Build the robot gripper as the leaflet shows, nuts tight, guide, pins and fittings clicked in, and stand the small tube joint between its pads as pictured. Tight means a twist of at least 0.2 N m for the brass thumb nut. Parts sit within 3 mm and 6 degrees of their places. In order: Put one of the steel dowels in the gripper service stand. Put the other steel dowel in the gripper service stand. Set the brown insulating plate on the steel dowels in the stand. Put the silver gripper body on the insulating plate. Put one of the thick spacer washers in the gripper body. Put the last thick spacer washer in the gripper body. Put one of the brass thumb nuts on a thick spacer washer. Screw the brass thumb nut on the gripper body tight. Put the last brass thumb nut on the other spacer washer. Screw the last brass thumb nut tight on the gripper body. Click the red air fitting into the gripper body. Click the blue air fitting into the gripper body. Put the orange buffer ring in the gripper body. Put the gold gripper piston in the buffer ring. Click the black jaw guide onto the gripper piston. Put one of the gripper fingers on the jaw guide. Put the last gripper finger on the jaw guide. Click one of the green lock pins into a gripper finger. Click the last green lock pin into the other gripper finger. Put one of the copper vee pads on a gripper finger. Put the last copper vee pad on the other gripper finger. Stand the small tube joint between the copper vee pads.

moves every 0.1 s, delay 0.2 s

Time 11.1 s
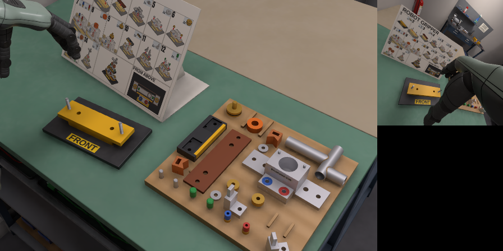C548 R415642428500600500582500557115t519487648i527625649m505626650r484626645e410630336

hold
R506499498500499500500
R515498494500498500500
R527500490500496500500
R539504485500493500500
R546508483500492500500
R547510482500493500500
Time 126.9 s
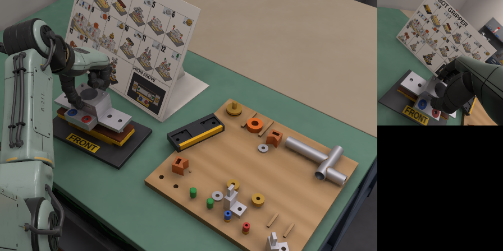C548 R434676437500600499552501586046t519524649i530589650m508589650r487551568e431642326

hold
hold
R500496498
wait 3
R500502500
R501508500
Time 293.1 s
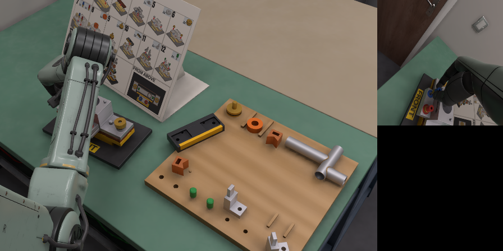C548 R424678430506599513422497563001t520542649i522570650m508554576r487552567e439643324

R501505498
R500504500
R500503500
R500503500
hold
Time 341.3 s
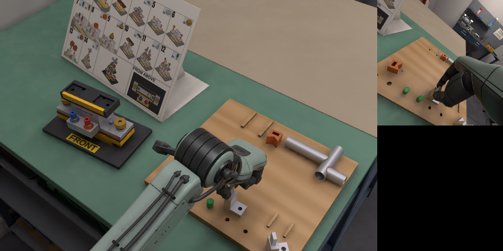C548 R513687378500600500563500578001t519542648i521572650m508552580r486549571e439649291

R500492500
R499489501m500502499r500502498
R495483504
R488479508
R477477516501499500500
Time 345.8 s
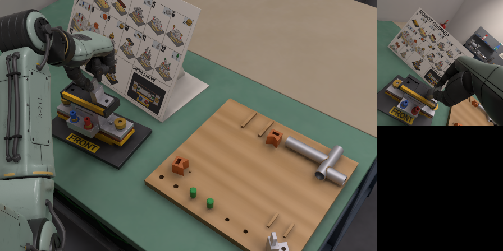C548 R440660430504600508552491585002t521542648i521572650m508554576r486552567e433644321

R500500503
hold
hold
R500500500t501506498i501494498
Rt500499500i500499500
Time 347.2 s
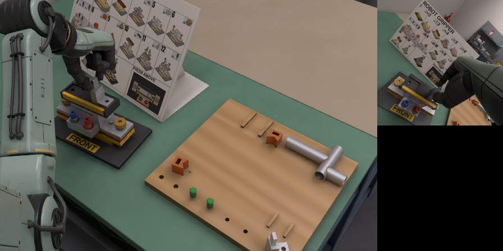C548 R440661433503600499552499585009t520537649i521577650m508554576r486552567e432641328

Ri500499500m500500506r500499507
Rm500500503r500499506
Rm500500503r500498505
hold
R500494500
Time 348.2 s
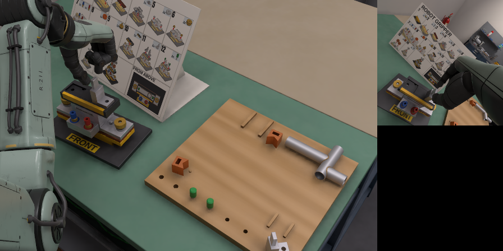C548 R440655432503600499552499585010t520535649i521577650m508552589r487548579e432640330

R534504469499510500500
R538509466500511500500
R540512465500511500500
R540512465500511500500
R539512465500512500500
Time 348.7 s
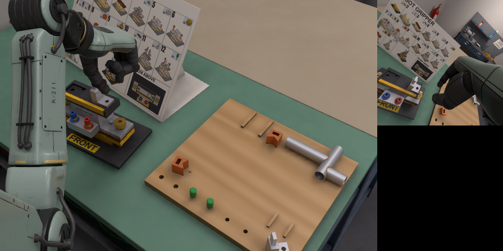C548 R455653419503600499564499576010t520535649i521577650m508552590r487548579e436644322

R539513465499512500500
R539513465499511500500
R540512465500511500500
R540512465500512500500
R539513465500512499500
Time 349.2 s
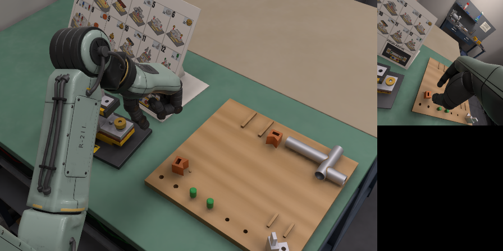C548 R476660399501600499579500561010t520535649i521577650m508552590r487548579e439648306

R539513466500512499500
R539512465500512499500
R539512465500511499500
R539513465499511500500
R540513465499512500500
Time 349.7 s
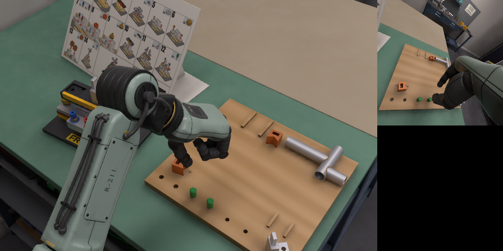C548 R498666379500600500591500542010t520535649i521577650m508552590r487548579e439649294

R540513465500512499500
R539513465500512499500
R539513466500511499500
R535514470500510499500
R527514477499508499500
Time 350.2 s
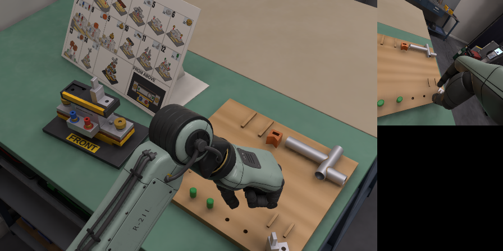C548 R519673359499600500598501521010t520535649i521577650m508552590r487548579e438650290

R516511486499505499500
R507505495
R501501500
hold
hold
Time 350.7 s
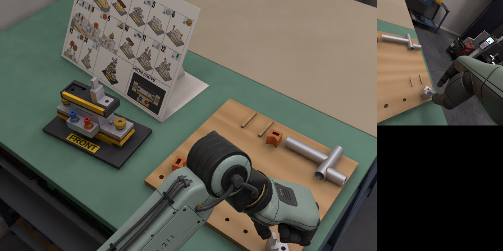C548 R531679348499600500600501509010t520535649i521577650m508552590r487548579e439650290

R497499506500505499500
R494498512500510500500
R493499514500512500500
R494501513500511500500
R496502508500507500500
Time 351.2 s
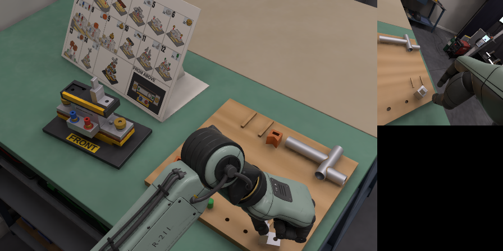C548 R530679351500600500600500502010t520535649i521577650m508552590r487548579e440649291

hold
hold
hold
R499503505500505500500
R498506510500509500500
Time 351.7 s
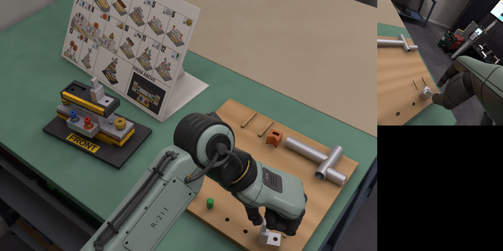C548 R528679355500600500600500490010t520535649i521577650m508552590r487548579e442649293

R498510509500507500500
R499513504500503500500
R500513500
R500511499
R500506500
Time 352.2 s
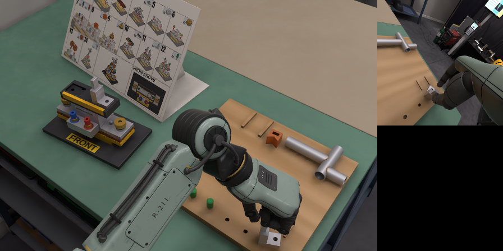C548 R528684358500600500598500481010t520535649i521577650m508552590r487548579e443649296

hold
hold
Rt499501500i500497500
Rt500505500i501494500
Ri501494500
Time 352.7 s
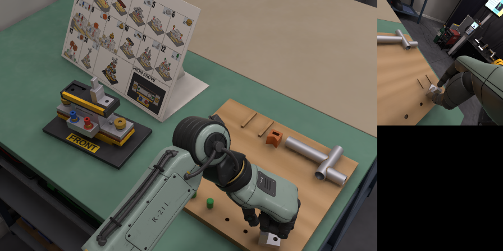C548 R528687358500600500598500481010t520535649i521577650m508552590r487548579e442649295

Rt500504500i501494500
Rt499504500i500494500
Rt499504500i500494500
Rt500504500i501494500
Rt501501500i501496499
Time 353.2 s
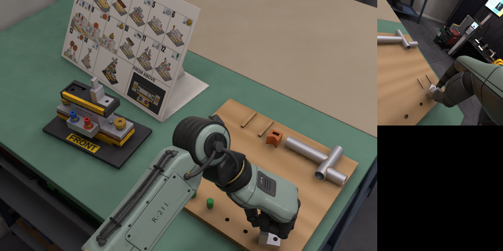C548 R528687358500600500598500481000t520541649i522569651m508552590r487548579e442649295

Rt501506498i501492497m500500498r500501499
Rt502511496i502489495m500500496r500500496
Rt501514495i502488495
R500500500i502487496m500500496r500500496
Rm500500496r500500497
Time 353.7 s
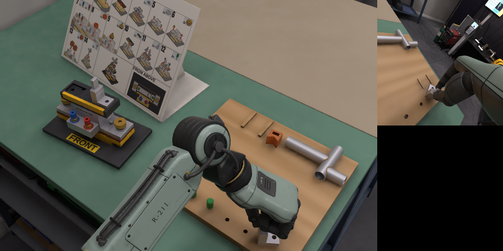C548 R528687358500600500598500481000t519543649i522565650m508553588r487549578e442649295

Rm500500496r500500497
Rt502513496i502487495m500500496r500501497
hold
R500498500t502513496m500500496r500501497
R500495500
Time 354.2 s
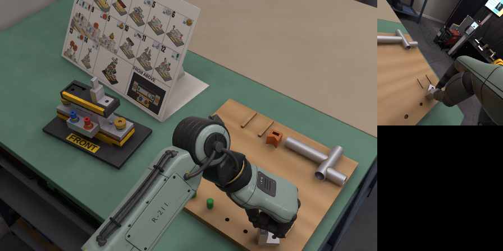C548 R528687358500600500598500481000t519543648i522564651m508553581r487549572e442649295

R500492500m500501497r500501497
R499489501
R493486506500495500500
R487484511499490501500r500501499
R481484515499486501500
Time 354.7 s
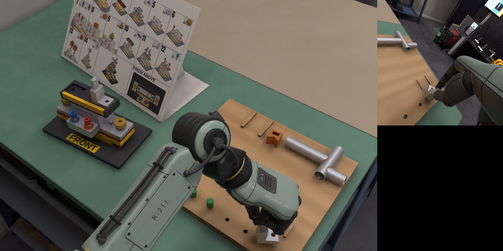C548 R528684358500600500598500481000t519543648i522564650m508554577r486550568e443649296

R477484519499483501500
R475485519499482501500
R475486519499481501500
R475487520499481501500
R476487520500481501500
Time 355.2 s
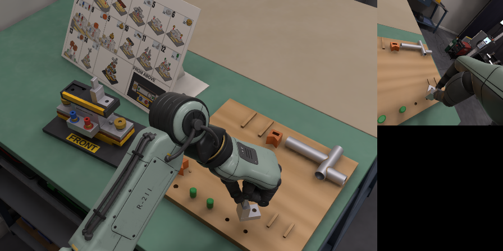C548 R517675366500600498600500508000t519543648i522564650m508554576r486551567e441649295

R476487519500482500500
R475487519499482500500
R475486519499481501500
R476486520499481501500
R476486520500482501500
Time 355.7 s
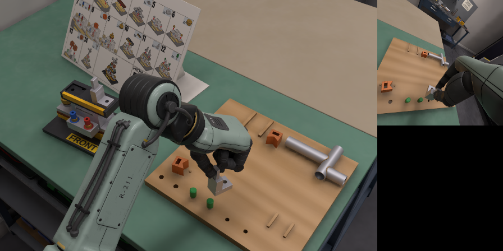C548 R504668377501600496591501542000t519543648i522564650m508554576r486551567e440649296

R476487520500482501500t503513496
R476487519499481500500
R475486519499481500500
R475486520500482500500
R476487520499482500500
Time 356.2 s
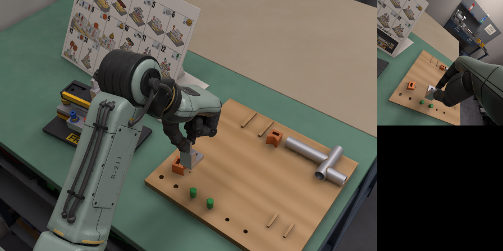C548 R490660388503600495570502571000t519543648i522564650m508554576r486551567e441649300

R476487519499482500500
R475486519500481501500
R475486519500481501500
R476487519499482500500
R476487519499482499500
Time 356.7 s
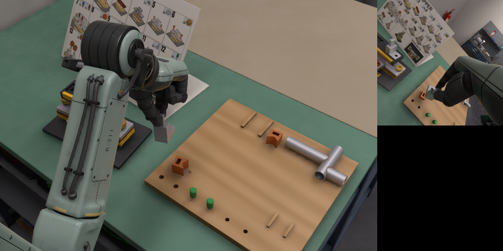C548 R477653399505600495541503591000t519543648i522564650m508554576r486551567e443647309

R476486519500482500500
R476486519500482500500
R475486519500482500500
R475486519500482500500
R475487519500481500500
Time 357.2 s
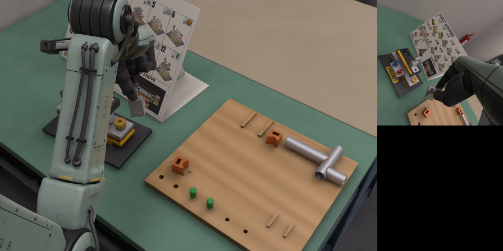C548 R463646410509599495507504600000t519543648i522564650m508554576r486551567e444644320

R476487519500481500500
R476488518500482500500
R476489518500482499500
R476491519500482499500
R475495519500482500500
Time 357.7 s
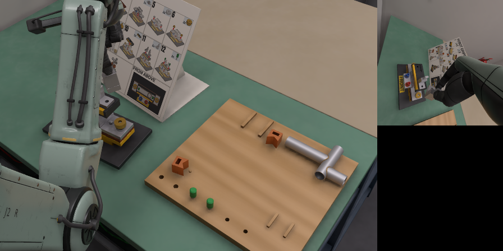C548 R450639421512599498472505596000t519543648i522564650m508554576r486551567e445638333

R476499518500481500500
R476505518501481500500
R476513518501482500500
R477526518501483499500
R480537516501484499500
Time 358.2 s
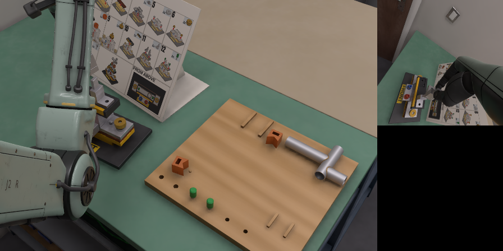C548 R437637431513599503440506580000t519543648i522564650m508554576r486551567e443633343

R485540511501489500500
R492534506501494501500
R497520502
hold
R501500499501500500500
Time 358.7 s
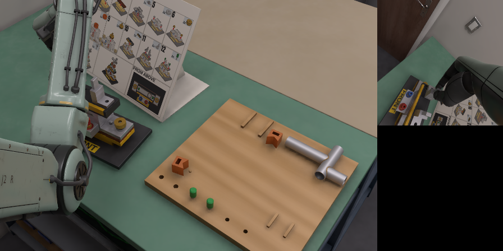C548 R427655439513599506422507562000t519543648i522564650m508554576r486551567e440632344

hold
R500500500t504513496i502488496
hold
R501502499502500502500
R501505498504501503500
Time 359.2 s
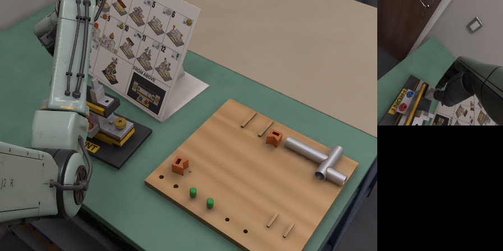C548 R427656439513599507422506562000t520543648i522565650m508554576r486551567e440633343

R501505498503501502500
R500503499
R498502500
R497501499
R496500499
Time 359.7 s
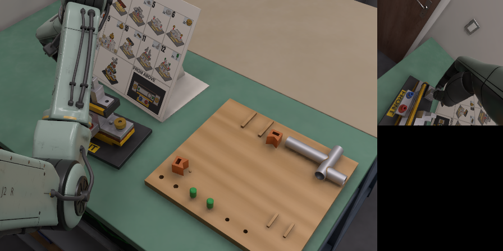C548 R427658439510599511422501563000t520543648i522565651m508554576r486551567e441635339

R496499499
R498500499
R499501499
R499502499
R500502500
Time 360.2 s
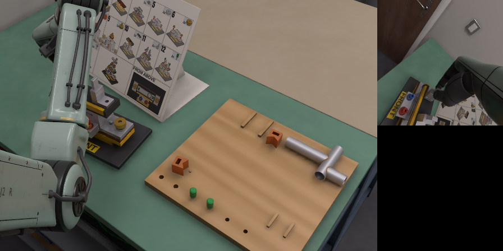C548 R426658439510599511422501563000t520543648i522565651m508554576r486551567e440635339

R502502501499500502500
R504503502497500505500
R506504504496500507500
R507504505497500507500
R507504505497500507500
